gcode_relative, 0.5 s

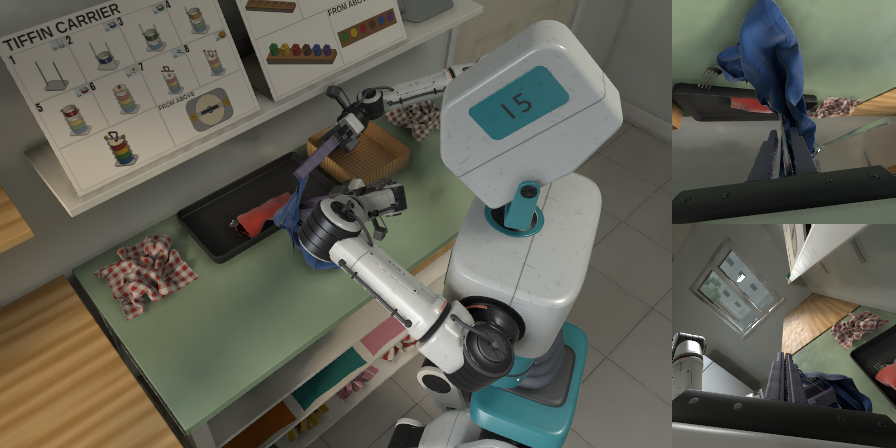R 535 -78 1049, 23 96 -17, 58 -27 -77, 2. L 544 -70 931, 87 4 -50, -4 100 0, 23. Base. Camera 51 764 1942, 29 -61 -74, -90 -43 0

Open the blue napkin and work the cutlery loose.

T1 G91 G1 X0.0 Y0.0 Z0.0 A0.0 B0.0 C0.0 S0.0
T2 G91 G1 X0.3 Y0.0 Z-0.2
